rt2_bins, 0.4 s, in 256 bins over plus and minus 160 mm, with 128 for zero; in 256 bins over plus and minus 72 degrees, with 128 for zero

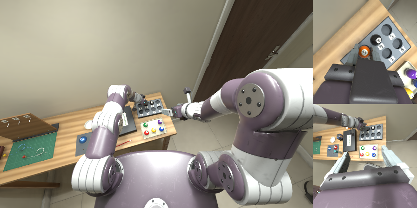R 364 -92 365, 54 42 -73, 41 -89 -21, 94. L 633 79 59, 41 -33 -85, -63 -78 0, 37. Base. Camera 15 -2 920, 57 -1 -82, -2 -100 0

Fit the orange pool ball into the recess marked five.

0 128 128 128 128 128 128 0 120 161 137 128 128 132 165 128 128 128
